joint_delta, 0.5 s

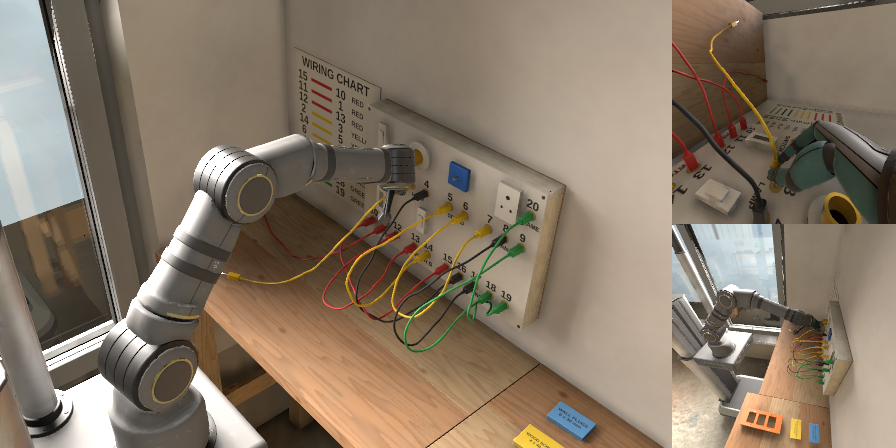R joints -8 33 -7 80 -113 -44 34, 646 143 265, 70 3 -71, -5 100 0, 1, tips 13 29 104, 13 49 106, 6 38 52. Torso joints 574. Base. Camera -183 -690 993, 52 64 -57, 77 -63 0

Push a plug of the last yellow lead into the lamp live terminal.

R500505499493499499503499t501514495i502485494 B500500500
